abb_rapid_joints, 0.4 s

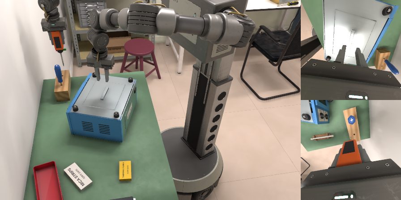R joints 114 37 -130 77 -70 24 59, 595 -412 289, 0 1 -100, 93 -37 -1, 42. L joints 105 -14 -114 76 -66 21 48, 508 -72 248, 0 0 -100, 73 -68 0, 30. Torso joints 837. Base. Camera 878 906 1040, -40 -63 -67, -85 53 2
T_ROB_R: MoveAbsJ [113.8,37.5,-129.8,77.3,-69.7,24.0,59.3], vmax, fine, tool0;
T_ROB_R: g_MoveTo 41.9;
T_ROB_L: MoveAbsJ [105.3,-13.5,-114.2,76.4,-66.1,21.0,48.4], vmax, fine, tool0;
T_ROB_L: g_MoveTo 29.6;
Set_torso [837.1];
Set_base [0.0,0.0,0.0];

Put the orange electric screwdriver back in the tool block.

T_ROB_R: MoveAbsJ [108.0,36.7,-130.6,71.1,-65.9,22.9,56.0], vmax, fine, tool0;
T_ROB_R: g_MoveTo 31.9;
T_ROB_L: MoveAbsJ [105.3,-13.5,-114.1,76.6,-66.0,20.7,48.6], vmax, fine, tool0;
